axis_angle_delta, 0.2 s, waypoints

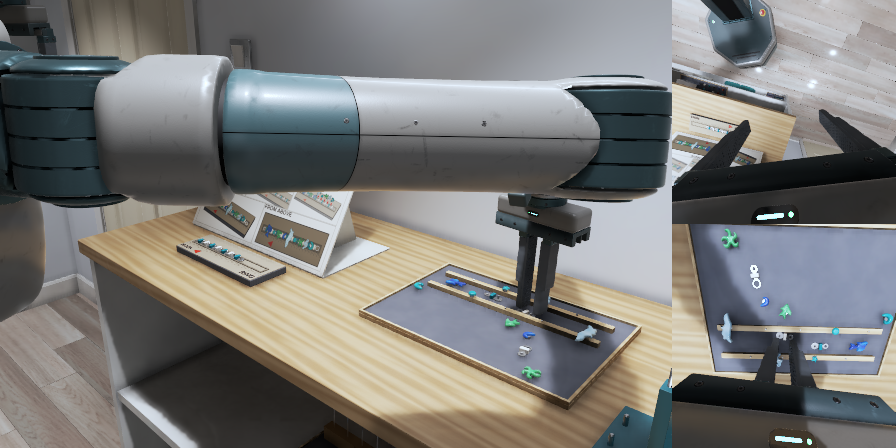R 568 -600 25, 0 0 -100, 52 85 0, 19. L 503 284 303, 0 0 -100, 0 100 0, 128. Base. Camera -302 -592 456, 88 32 -34, 34 -94 -1

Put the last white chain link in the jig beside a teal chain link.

right position: 0.0 0.0 0.0; rotation: 0.13 -0.28 -0.95 0.1; gripper: 0.0
left position: 0.0 0.0 0.0; rotation: -0.63 -0.78 0.01 0.1
base: 0.0 0.0 0.0
